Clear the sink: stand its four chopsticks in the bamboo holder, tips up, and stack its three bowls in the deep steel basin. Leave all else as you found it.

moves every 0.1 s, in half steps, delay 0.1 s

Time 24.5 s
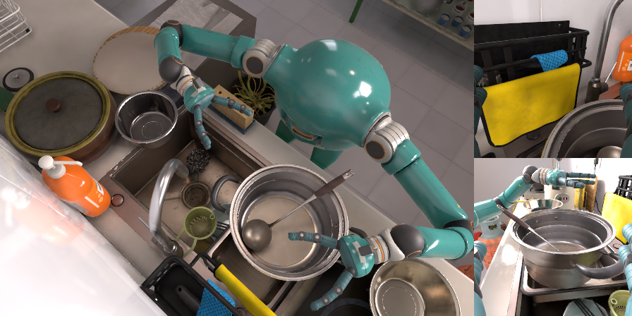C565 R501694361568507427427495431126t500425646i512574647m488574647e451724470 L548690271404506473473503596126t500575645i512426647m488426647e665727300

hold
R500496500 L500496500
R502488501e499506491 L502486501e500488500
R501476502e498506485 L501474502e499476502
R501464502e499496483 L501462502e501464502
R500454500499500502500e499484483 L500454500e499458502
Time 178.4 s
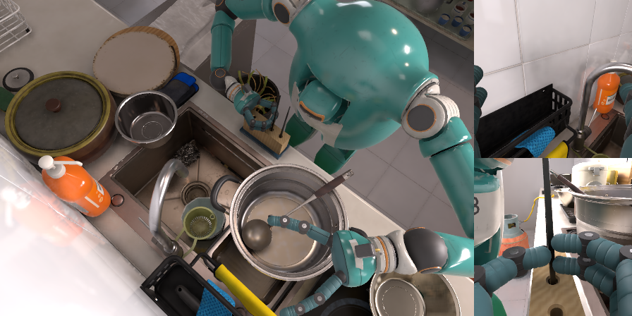C565 R536726382571501430430498429000t500490630i512507631m488507632e499717498 L527644267401506489490503599126t500575645i512426647m488426647e649679282

R500500500
hold
hold
Rt500503498i500498498
Rt500501499i500499499m500499499
Rt500499500i500501500m500501500
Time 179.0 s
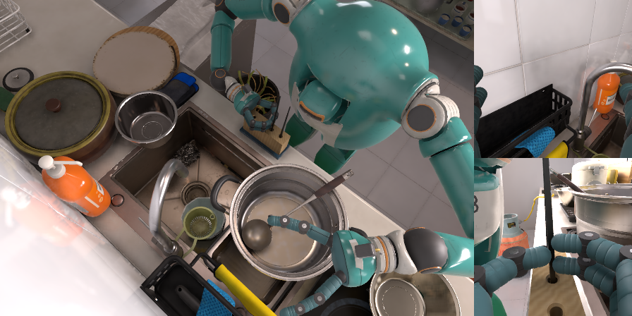C565 R536726382571501430430498429000t500490630i512507631m488507632e499717498 L527644267401506489490503599126t500575645i512426647m488426647e649679282

Rt500498500i500502500m500503500
Rt500496500i500504500m500504500
Rt500490500i500511500m500511500
Ri500512500m500512499
Ri500509500m500509499
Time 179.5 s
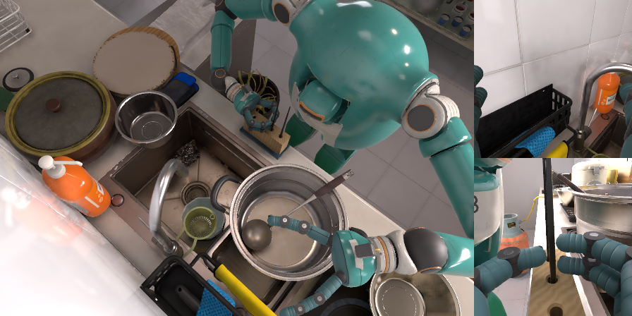C565 R536726382571501430430498429017t500482630i512515631m488515631e499717498 L527644267401506489490503599126t500575645i512426647m488426647e649679282

hold
hold
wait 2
R498500501t500498500i500502500m500502500
R489500509
R480500519t500497500i500504500m500504500
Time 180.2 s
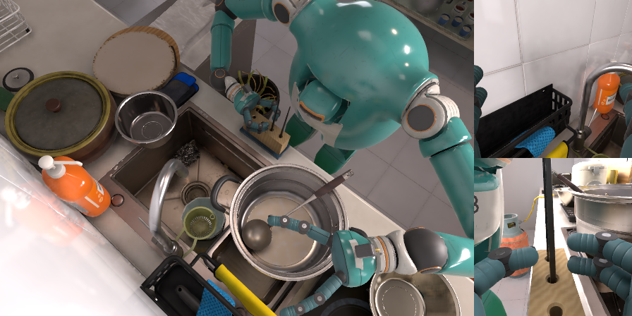C565 R535725383571501430430498429026t500478630i512521631m488521631e499716498 L527644267401506489490503599126t500575645i512426647m488426647e649679282

R473500527t500497500
R469498532m500503500
R473496527
R482496518t500499500
R491498508
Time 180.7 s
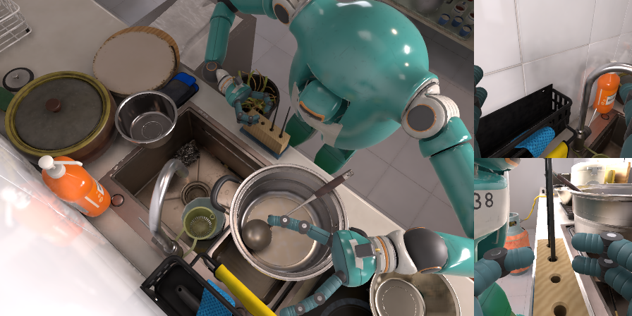C565 R528725390571501430430498429032t500475629i512524631m488524631e501712503 L527644267401506489490503599126t500575645i512426647m488426647e649679282

hold
hold
R475486505501504502500
R453474504503508505500t500501500i500499500e499484510
R447470473506516508500m500498500e487490496
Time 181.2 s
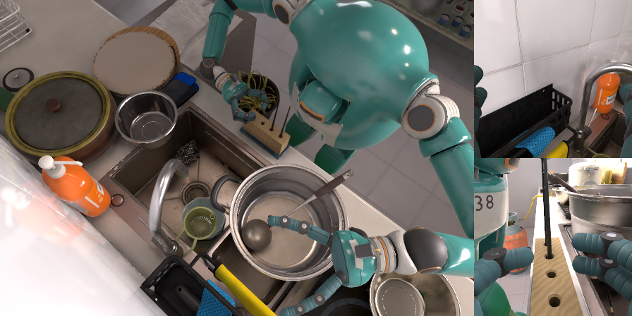C565 R523722391569503428428497431033t500475629i512524631m488525631e500710505 L527644267401506489490503599126t500575645i512426647m488426647e649679282

R456474438510522509500t500504500i500497500m500496500e465490472
R463484417512522508500t500502499i500498499m500499499e445486454
R464498412515520507500t500502500i500496500m500497500
R469518411520518504500t500503500i500496500m500496500
R472532414522516503500i500495500
